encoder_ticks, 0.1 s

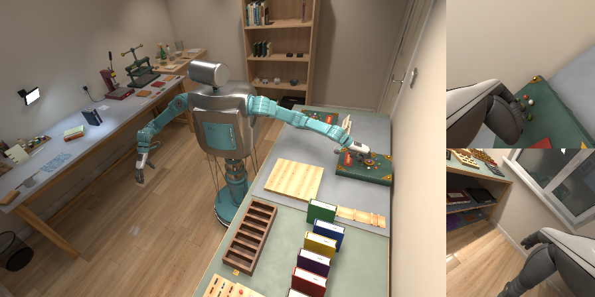R joints 25 54 -12 125 43 -86 34, 465 -325 129, 0 0 -100, 100 0 0, 96, tips 15 -12 123, 21 106 124, 4 106 125. L joints -41 28 72 103 17 -66 49, 56 774 75, -1 25 -97, 5 -97 -25, 0, tips 21 -44 80, 18 -45 124, 6 -43 75. Torso joints 328. Base. Camera 1102 554 1014, -67 -38 -63, -37 92 -15
2330,2657,1910,3465,2536,1069,2435,96,15,-12,123,21,106,124,4,106,125,1586,2361,2871,3217,2239,1296,2610,0,21,-44,80,18,-45,124,6,-43,75,328,0,0,2048

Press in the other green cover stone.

2336,2654,1905,3466,2532,1064,2437,96,15,-12,123,21,106,124,4,106,125,1604,2350,2846,3196,2217,1323,2615,0,21,-44,80,17,-47,124,6,-43,74,328,0,0,2048
